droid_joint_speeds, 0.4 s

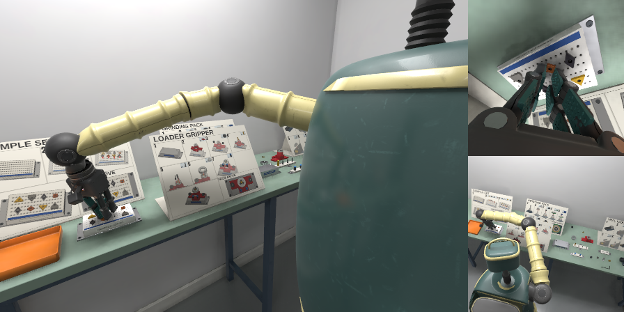R joints 106 -22 71 68 100 86 -48, 659 409 933, 22 -23 -95, 72 70 0, 12. Torso joints 604. Base. Camera -61 415 1276, 78 -55 -28, -58 -81 -2

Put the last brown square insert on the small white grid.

[0.00, 0.00, 0.00, 0.00, 0.00, 0.00, 0.00, 0.80, 0.000, 0.000, 0.000, 0.000]
